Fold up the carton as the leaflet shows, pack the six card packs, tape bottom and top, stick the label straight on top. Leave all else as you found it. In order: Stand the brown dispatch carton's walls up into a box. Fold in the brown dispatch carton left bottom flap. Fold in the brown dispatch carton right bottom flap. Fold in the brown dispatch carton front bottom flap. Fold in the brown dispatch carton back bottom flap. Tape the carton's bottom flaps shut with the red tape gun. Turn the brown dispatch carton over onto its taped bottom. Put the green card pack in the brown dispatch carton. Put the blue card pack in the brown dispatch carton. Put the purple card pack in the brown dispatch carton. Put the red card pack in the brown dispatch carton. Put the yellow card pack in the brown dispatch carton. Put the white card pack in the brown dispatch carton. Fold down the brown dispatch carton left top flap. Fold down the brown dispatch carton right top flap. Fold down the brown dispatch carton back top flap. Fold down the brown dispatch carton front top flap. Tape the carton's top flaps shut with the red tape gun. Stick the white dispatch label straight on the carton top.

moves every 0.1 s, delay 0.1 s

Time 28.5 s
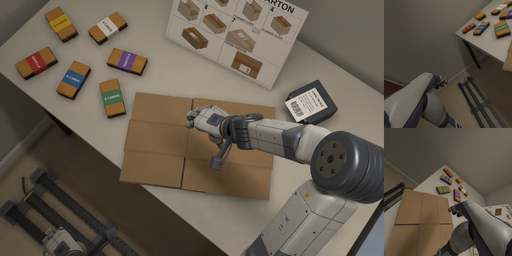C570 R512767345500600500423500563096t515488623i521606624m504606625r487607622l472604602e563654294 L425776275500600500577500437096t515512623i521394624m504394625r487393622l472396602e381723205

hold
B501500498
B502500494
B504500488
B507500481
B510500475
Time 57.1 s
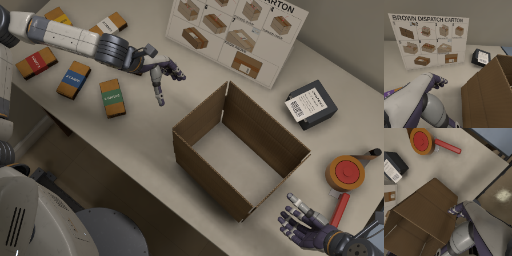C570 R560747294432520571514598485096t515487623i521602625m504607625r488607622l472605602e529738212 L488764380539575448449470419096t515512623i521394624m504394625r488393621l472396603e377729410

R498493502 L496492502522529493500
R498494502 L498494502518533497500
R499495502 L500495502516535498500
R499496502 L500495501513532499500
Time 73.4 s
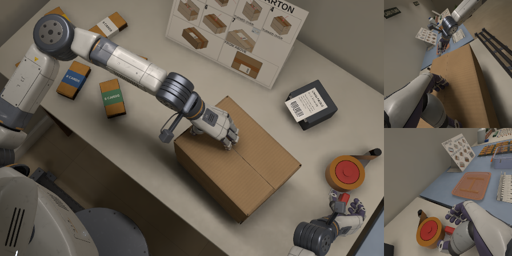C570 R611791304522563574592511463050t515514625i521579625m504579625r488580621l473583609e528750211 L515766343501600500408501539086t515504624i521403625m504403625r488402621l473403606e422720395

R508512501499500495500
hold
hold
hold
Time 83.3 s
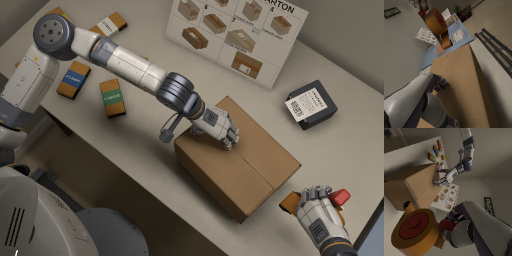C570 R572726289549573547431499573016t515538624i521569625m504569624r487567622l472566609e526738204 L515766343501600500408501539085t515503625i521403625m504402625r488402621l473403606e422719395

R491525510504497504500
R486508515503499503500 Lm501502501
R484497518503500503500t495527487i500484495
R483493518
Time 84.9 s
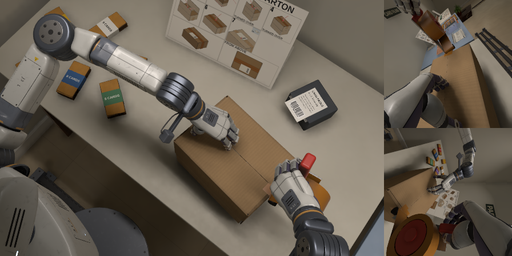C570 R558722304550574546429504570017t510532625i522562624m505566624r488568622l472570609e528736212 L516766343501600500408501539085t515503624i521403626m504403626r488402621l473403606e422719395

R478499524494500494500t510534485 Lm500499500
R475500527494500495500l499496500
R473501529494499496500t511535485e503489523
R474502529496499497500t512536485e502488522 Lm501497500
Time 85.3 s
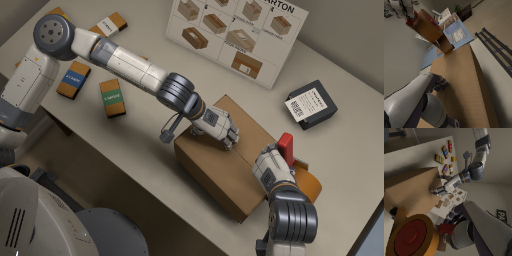C570 R551722313559572537431521569018t510531625i521562623m505566624r488568622l472571609e530731220 L515767343501600500408501539085t515503624i521402625m504405625r488402621l473403606e422719395

R475504528497500498500l499495500 Lm501496500
R479508525496500498500i500491498
R485509520497500499500m500497499 Lm501498501
R494508511t507530486i499489497l501498500 Lt501500500
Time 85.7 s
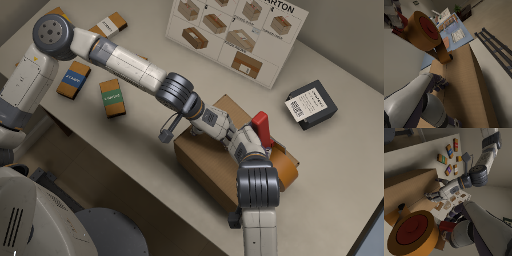C570 R540721324564570532432531567017t514536624i521567625m505568625r487568622l471568609e531726230 L515767343501600500408501539084t515502625i521402625m504403625r488402621l473403606e422719395

hold
Lt500501500
Rl501497500
R503507503 L502502501t500501500m500497500
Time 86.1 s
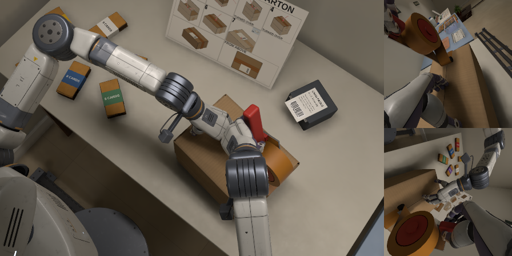C570 R538721326565570531433533566017t514536624i520567625m504568624r487568622l471568609e531725233 L515767343501600500408501539084t515502625i521402625m504404626r488402621l473403606e422719395

R501507505499500502500t508531486 L503494502m500496500
R500507506i500490498 L501488499498495498500t500501500
R498507507499500501500 L495486492495487493500m500501500
R497507507t509531486 L489488485493480490500
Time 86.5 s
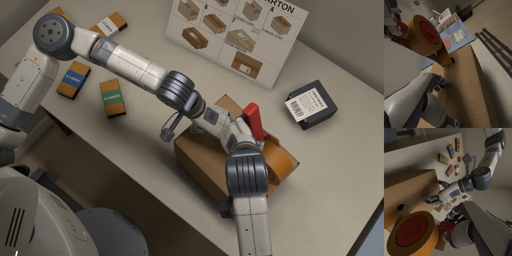C570 R537721327565570531433533566017t514535624i520566624m504568624r487567622l471568609e531724234 L516764343502600499407502536087t515503625i521402625m504400626r488402621l473403606e421718395

R497507507 L485491480490475488500e483493506
R498507506 L485498476488476485500e490517511
R498508506499500501500 L488508473486482480500e496539514
R498508507l501498499 L491515472486488476500
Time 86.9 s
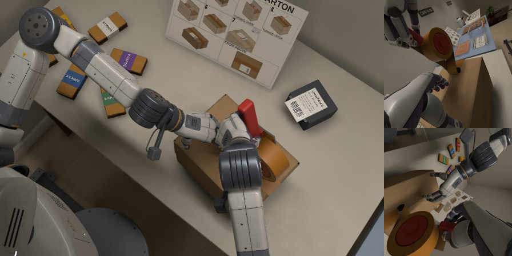C570 R535721329565569531433534566017t514535624i521566625m504568624r487567622l472568609e531724236 L510760334521597490402522504086t515503625i521402625m504402626r488402621l473403606e415717398

R498508507 L493522471486493474500
R498507507 L495526471486497474500
R497507508500501502500m499497499 L497526477489499478500
R494507510499501502500l501498500 L499525487494499488500
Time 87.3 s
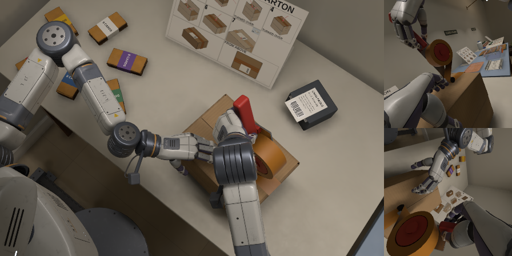C570 R533721332566569530433536565017t514535624i521566625m504568624r487567622l472568609e531723238 L507767322555580475417553485086t515503625i521402625m504402626r488402621l473403606e416743402

R490507513499500501500 L501522495e500525497
R487507517499500501500m500498499 L501516499
R485507520 L501509500
R483507521 L502507501m499502500
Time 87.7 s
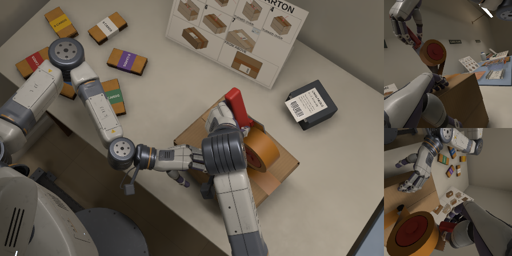C570 R529721336567568529434538565017t514535624i521566625m503568624r487567622l472568609e530721244 L507774318564571472423561482087t515503625i521402625m504401626r488400621l473403606e416758400

R483507522500500502500 Lr500504501
R482508522t509531486 Lm499504500r499505502
R482508523499500502500l500498500 L502506501r499506502
R482507523 Lm499505500
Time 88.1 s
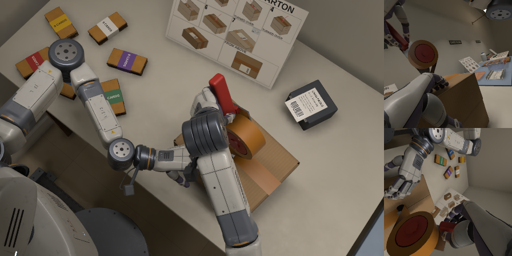C570 R521722345568568528434539564017t514535624i521566625m503568624r487567622l472568609e529718253 L507775318565571472424562482087t515504625i521402625m504400625r488399621l473403606e416758400

R482507524500501501500i500491498 Lr500507502
R482508524500501501500t510531486
R481508524499500501500 Lm499505500r499508502
R481507524 Lm499505500r499508501
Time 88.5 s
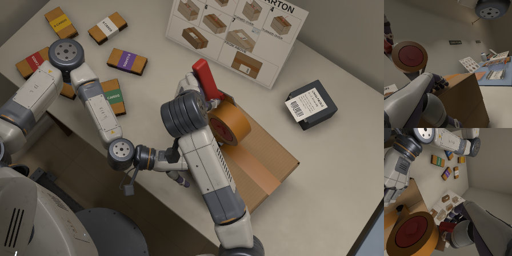C570 R512722354569567526435542564017t514535625i521566625m503568624r487567622l472568609e525715263 L507774318565571472424562482087t515504625i521402625m504401625r488399621l473403606e416758400

R482507523500500502500 Lm500506500r499509501
R482508523500500502500
R483508522500500501500l500497500 Lr499509501
R486507519499501501500 Lr499509501
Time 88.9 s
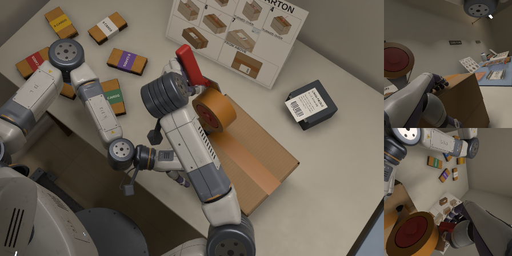C570 R504723363570567525435544563017t514534625i521565625m503567624r487567622l472568609e520712273 L507774318565571472424563482086t515504625i521402625m504402625r488400621l473403606e416758400

R491507514499501501500 Lr499509501
R495505510498500500500 Lr499510502
R498503507497500498500
R499501506495500497500t510533485 Lm500505501
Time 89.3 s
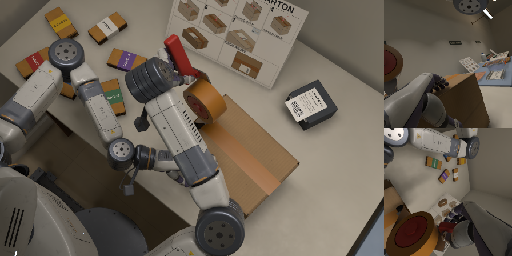C570 R498723369572566523437548561017t515535625i521566625m503567624r487567622l472568609e515709280 L507774318565571472424563482086t515504625i521402625m504402625r488401621l473403606e416758400

R499500505494500496500i499490497r500495498 Lr499510501
R498499505494500495500t507530486i499487496 Lm499505501
R496499507496501496500t504528487i499484495m501496499 Lr499511501
R491499512498501498500t503526488i500482495m501495499
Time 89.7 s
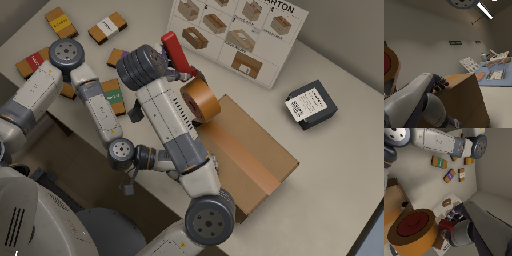C570 R497722371576562517441558556016t519539624i521571626m503569625r487566621l472566609e510706285 L507774318565571472424563482086t515504625i521402625m504403625r488401621l473403606e416758400

R489502514t501525488i500480494m501494498l500501500
R490507511501500500500
R496512505t493524488i500478493r501500501
R500518500501499501500 L501508500499500503500m499504501
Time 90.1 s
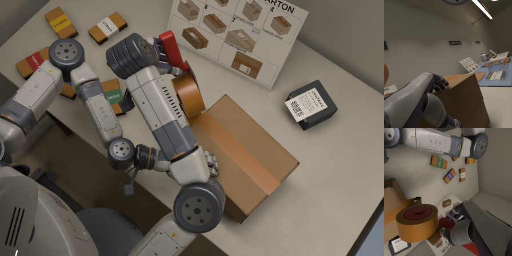C570 R493724376578561515442560556014t525541623i520573626m504567624r487562620l472566609e505705290 L507774318565570472424563482086t515504625i521402625m504403625r488402621l473403606e416758400

R503517499t492524488i501478494m500497499r500499501
R502510499t492524488r500501500
Lm500504500
Rt491524488r500503501
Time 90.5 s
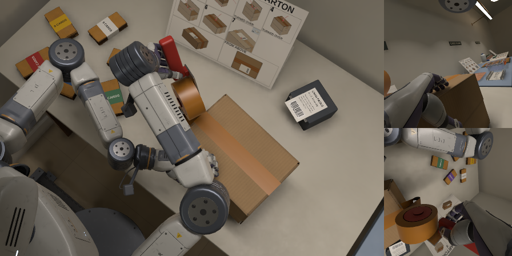C570 R493730376577562516441558556014t523541623i520573625m504567624r488562621l472567609e508709289 L507774318565570472424563483086t515504625i521402625m504403626r487402621l473403606e416758400

Rt492524488r500498499
R501500500498500498500 Lm500503500r499511502
R502500499494500494500
R502501499490500491500t493524488i500479494r500496499
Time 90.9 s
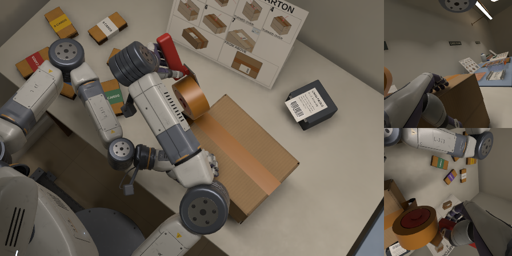C570 R493730376577561516441559555015t520540624i521572625m504568624r488564621l472567609e508709290 L507774318565570472424563482086t515504625i521402625m504403626r488402621l473403606e416758400

R501501499489500490500e483486508
R501502499489500490500t492524488e481483506 Lm499503500
R501501499489500489500e479481506 Lr499512501
R501502499490501490500t491525488i500480495r501500500e478482506
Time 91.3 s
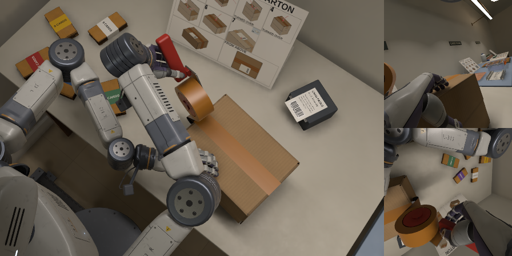C570 R494730375584553508450573546016t520539624i521572625m504567624r487562620l472567609e501704293 L507774318565570472424563482086t515504625i521402625m504403625r488401622l473403606e416758400

R502502499491501491500
R502503499493500493500t491527487r500503501
R502505499495500495500 L502507501
R502507499t490527486i501481495r499500500
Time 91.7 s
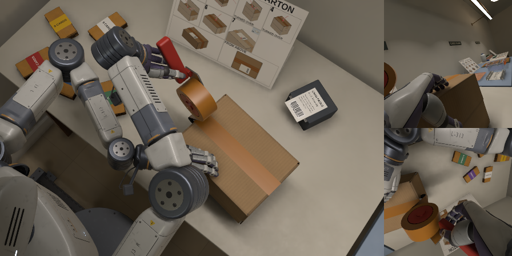C570 R494731375590544502459583537017t520537625i520572625m504567624r488562620l472567609e495699295 L507774318565570472424563483086t515504625i521402625m504403625r487401622l473403606e416758400

R502509499 Lm500502500r499512501
R503509499
R505507499497500498500 Lr499512501
hold
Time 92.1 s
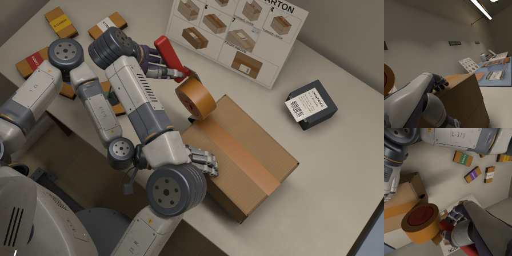C570 R493732375590543502460584536018t517536625i519571624m504567624r487562621l472567609e494699296 L507774318565570471424563483086t515504625i521402625m504403625r488402621l473403606e416758400

hold
Rt492529486i502482496r500501500
R505505498500500501500 Lm499501500
R505503498504500505500
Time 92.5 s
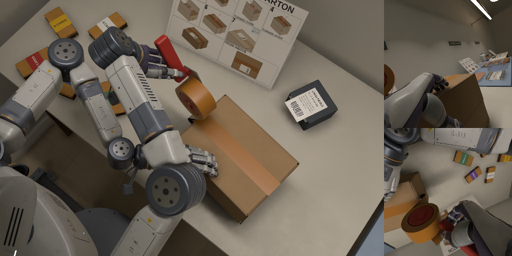C570 R493732375591542502460584536018t516536625i519571624m504567624r487563621l472567609e494700297 L507774318565570471424563483086t515504625i521402625m504403625r488402621l473403606e416758400

R505501498507500508500i502481496r501499500e514500489
R505499499509501509500e515500487 Lr498512501
R503497500509500509500i501482496r500497499
R502494501510500509500
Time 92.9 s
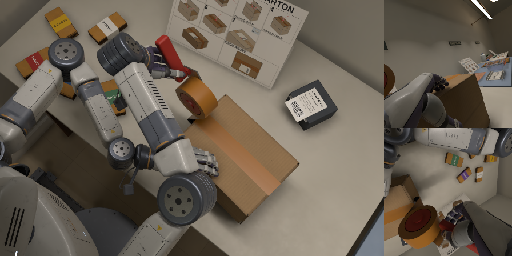C570 R494732375585552507451574546017t514537624i521570625m504568624r488564621l472567609e499700292 L507774318565570472424563483086t515504625i521402625m504403625r488402621l473403606e416758400

R501484501510500510500 Lm500501500
R502466500510500510500t497527487r501494498 Lm501500500
R501461499508500508500 L501508500m501500500
R500476499
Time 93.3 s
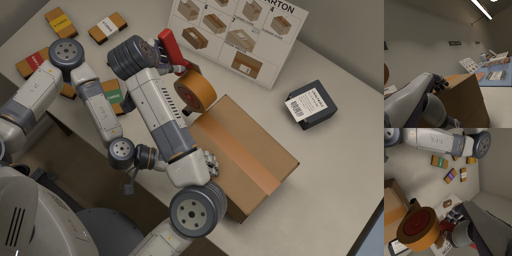C570 R494723376577562516441558556017t512537624i521570625m504569625r487566621l472567609e504700287 L507774318565570472424563483086t515504625i521402625m504403625r488402621l473403606e416758400

R500493500501500501500 Lr498512502
R501500501t499527488i501484496 Lm499500501
hold
Lm499500500
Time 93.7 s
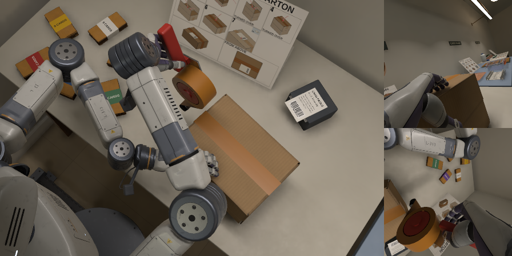C570 R494720376575564517440555558017t512537624i521570625m504569625r488566621l472567609e504698285 L507774318565570472424563483086t515504625i521402625m504402626r487401622l473403606e416758400

R502498498
R513487487501500500500 Lr499514501
R527473474502499501500
R540472467499494498500t499527488i499484496r500494498 Lm500501500
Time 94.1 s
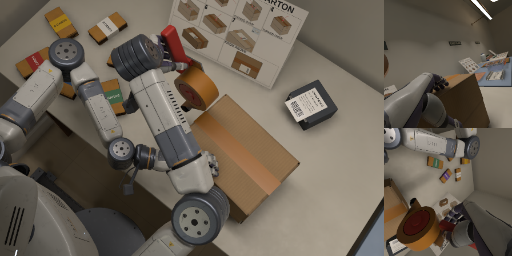C570 R497716372575564518440555558017t513537624i522570625m505569625r488566621l472567609e505698283 L507774318565570471424563483086t515504625i521402625m503402625r487401622l473403606e416758400

R546482467492487493500
R550494471486481488500 Lm501500500
R552501474483478484500
R554506474481476482500 Lr500514501
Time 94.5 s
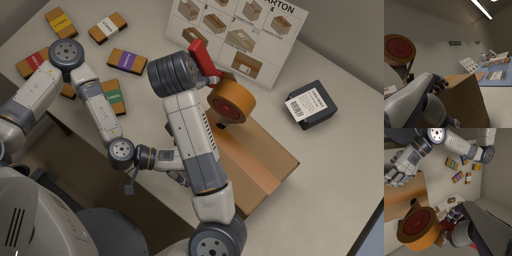C570 R516710359577558526436567537017t514537624i521570625m504569625r488565621l472567609e513698271 L507774318565570472424563483086t515504625i521402625m504403625r487402621l473403606e416758400

R555508472480475482500t500527487i500483495
R554511473480475482500
R554514473480475481500
R553517474481475481500
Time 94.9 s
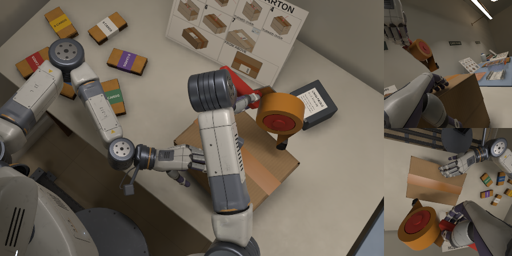C570 R538714347578548540450586494017t514537624i521571625m504569625r488565621l472567609e519701262 L507774318565570472424563483086t515504625i521402625m504403625r488402621l473403606e416758400

R552520474481475482500 L501507500
R551524474481476482500 L501504500r499515502
R550527475481476482500 L501500500
R549529476481476482500 L500496500
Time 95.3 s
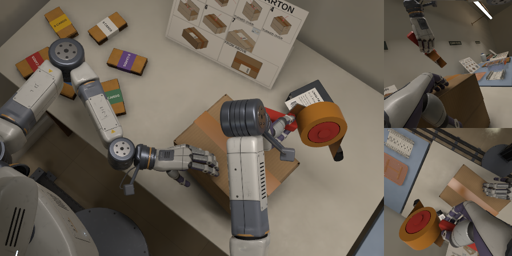C570 R560723336572543555481588456017t514537624i521571625m504569624r488564620l472567609e525707250 L507774318565571472424563482086t515504625i521402625m504403625r488403622l473403606e416758400

R547532477482476482500 L498494500r499512501
R544535478483477483500e508519468 L491491499r499508500
R541537479484478483500e506518468 L484488498t500496500i500507501m500505500r500502499l500505502
R538539480484479484500 L480487500499499501500t500489500i500514501m500512500r501493499l500511503
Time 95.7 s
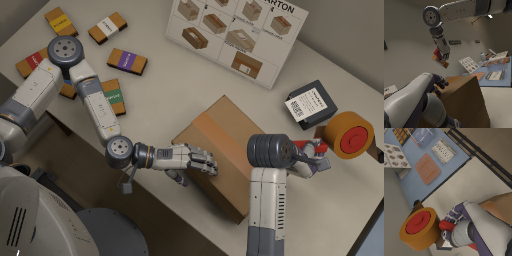C570 R579737326561543566519573435017t514537624i521571625m504569624r488564620l472567609e529715237 L505770318564572471423561482086t515503625i521402625m504403625r487414623l472403606e416755401

R534538482485480485500 L481488503497498502500t500489500i500513500m500512500r501491499l500511503e491490505
R526531487489485488500 L483489510487492507500t500490500i500509500m500510500l500504500e489491507
R518522491493490492500t500527488m500496499 L484489518477486512500t500497500l499499499
R512515495496493494500 L485490524472482514500t500497500r500499500l499497498
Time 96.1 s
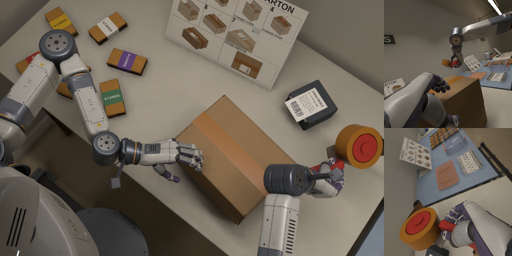C570 R592753319551547572548554430017t514537624i521570625m504568624r488564620l472567609e530723226 L497765321561572467421552468059t515491625i521417626m504416625r488406622l474418611e412752403

R511515495496493494500 L486491527471481515500t500501500l499498498
R511516494496493494500 L487491527472481515500t500493499i500504499m500502499r500501500e484496506
R512517493495493494500 L487492527472482515500t500499500i500501500m500501500r500509500e481491506
R511517494495493494500 L486491526471482515500t500492500i500504500m500502500r500512500
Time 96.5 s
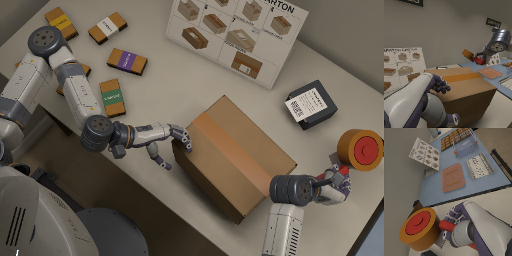C570 R597760317547549573559545432017t514537624i521570625m504568624r488564620l472567609e530726223 L492761331556569453427514433053t515487624i521420625m504419625r488406622l473416609e405751406

R510517494496494495500 L486492527471481515500t500501500i500498500m500499500
R510517494496494495500 L487493527471481515500
R511517494495493494500t502528488 L488495526471482515500i500497500
R511518495495492494500 L491499525472483514500
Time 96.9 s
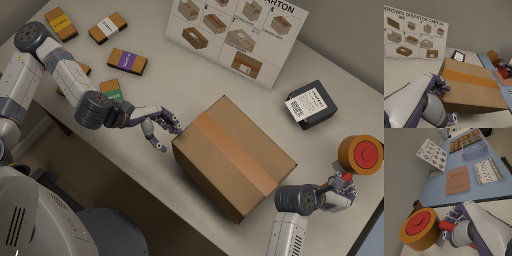C570 R601768315543552574568535435017t514537624i521570625m504568624r488564620l472567609e530729221 L487758342556559441450467420053t515487624i521419625m504418625r488417622l473416609e397750408

R512522494495492494500 L496504526473485511500t500501500
R515530492494491492500 L506516530474490502500e469521501
R517539491492488491500 L515530534476495493500e461532498
R518544491490487490500 L521541537478496488500
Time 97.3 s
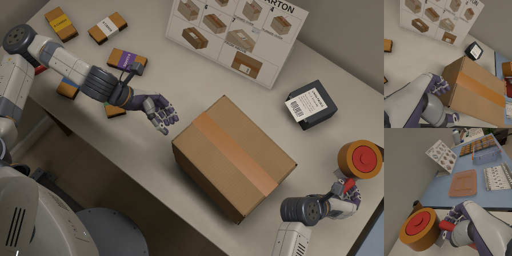C570 R607779312538556574579522442017t514537625i521570625m504568624r488564620l472567609e530734219 L488761354562540432469433433055t515488624i521418625m504418625r488417622l473416609e387755410

R516543493491487490500e501514502 L524542535480497487500
R510528495494491493500 L516529524487498491500
R504510497 L506512509
hold
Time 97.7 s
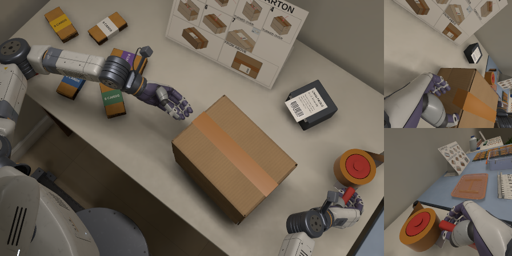C570 R613795309532561572588507454017t514536625i521569625m504568624r488564620l472567609e531739220 L496774366568514428461423450055t515488624i521418625m504418625r488417622l473416609e376769407

hold
R499498500502501499500
Rt503528487
hold
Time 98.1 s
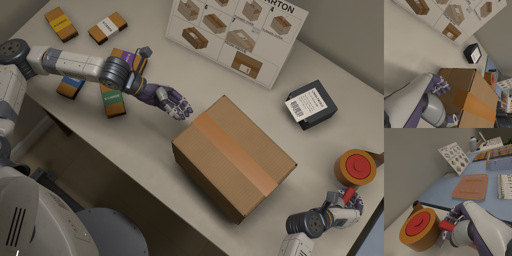C570 R613795309533561572588507453017t514536625i521569625m504568624r488564620l472567609e531740220 L496774365568514428461423449055t515488624i521418625m504418625r488417622l473416609e376769407

L500499498
hold
hold
R500498500501499500500
